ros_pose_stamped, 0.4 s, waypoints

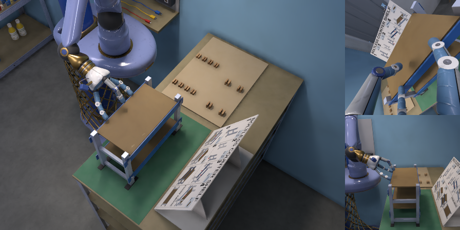R 372 -296 263, 89 0 -46, -46 0 -89, 89, tips 0 -9 147, 78 19 146, -61 32 148. Base. Camera 938 -775 1259, -32 45 -83, 81 59 1
pose: {position: {x: 0.3724, y: -0.2961, z: 0.2631}, orientation: {x: -0.604, y: 0.603, z: -0.367, w: 0.370}}
gripper: {position: 0.0887}
thumb: {thumb_x: 0.0000, thumb_y: -0.0086, thumb_z: 0.1472}
index: {index_x: 0.0780, index_y: 0.0185, index_z: 0.1459}
middle: {middle_x: -0.0606, middle_y: 0.0315, middle_z: 0.1476}
base: {forward: 0.0000, left: 0.0000, turn_left: 0.000}

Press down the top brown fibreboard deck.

pose: {position: {x: 0.3644, y: -0.2957, z: 0.2638}, orientation: {x: -0.603, y: 0.604, z: -0.368, w: 0.370}}
gripper: {position: 0.0881}
thumb: {thumb_x: 0.0000, thumb_y: -0.0091, thumb_z: 0.1473}
index: {index_x: 0.0773, index_y: 0.0186, index_z: 0.1461}
middle: {middle_x: -0.0601, middle_y: 0.0308, middle_z: 0.1476}
base: {forward: 0.0001, left: 0.0000, turn_left: 0.000}
